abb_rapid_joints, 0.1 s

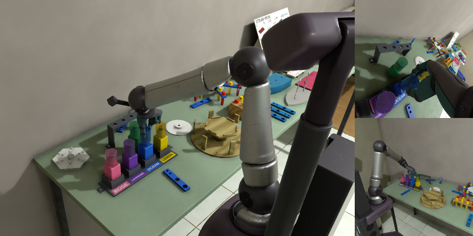R joints 11 19 26 104 -54 58 100, 533 -12 149, 0 -2 -100, 55 -84 2, 30, tips 17 23 124, 24 69 125, 6 68 125, -10 43 56, -22 42 51. Torso joints 606. Base. Camera -188 667 880, 53 -63 -56, -74 -67 5
MoveAbsJ [10.8,18.8,26.3,103.8,-54.0,58.4,99.8], vmax, fine, tool0;
g_MoveTo 30.5;
Set_thumb [16.9,23.2,124.2];
Set_index [24.2,69.0,125.4];
Set_middle [5.8,68.5,124.7];
Set_ring [-10.0,42.6,56.1];
Set_little [-22.0,41.7,51.1];
Set_torso [605.7];
Set_base [0.0,0.0,0.0];

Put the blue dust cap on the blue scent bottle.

MoveAbsJ [10.0,20.3,25.5,105.1,-56.0,56.7,102.6], vmax, fine, tool0;
g_MoveTo 15.7;
Set_thumb [21.1,62.5,108.0];
Set_index [21.6,47.6,118.3];
Set_middle [5.4,49.9,116.7];
Set_ring [-10.2,42.8,55.9];
Set_little [-21.6,41.8,51.2];
